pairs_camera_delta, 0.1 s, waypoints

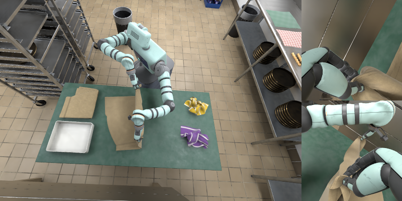R -94 -105 1008, 25 41 88, 2 90 -43, 0, tips 14 38 102, 18 48 106, 3 44 104. L -80 263 951, 16 46 87, 20 -88 43, 0, tips 13 -28 105, 18 -41 105, 4 -40 105. Base. Camera 1147, 7 -43 -90

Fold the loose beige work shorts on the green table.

R: position x=-17 y=+5 z=+12 rotation rx=+0.2 ry=-1.9 rz=+0.4 thumb thumb_x=+2 thumb_y=+23 thumb_z=-13 index index_x=-2 index_y=-21 index_z=-11 middle middle_x=+1 middle_y=-9 middle_z=-5 | L: position x=-9 y=+4 z=+7 rotation rx=+0.4 ry=-0.4 rz=+0.9 grip=-1 thumb thumb_x=+4 thumb_y=-35 thumb_z=-18 index index_x=-4 index_y=+22 index_z=-13 middle middle_x=+1 middle_y=+11 middle_z=-7 | base forward=+0 left=+0 turn_left=+0.0
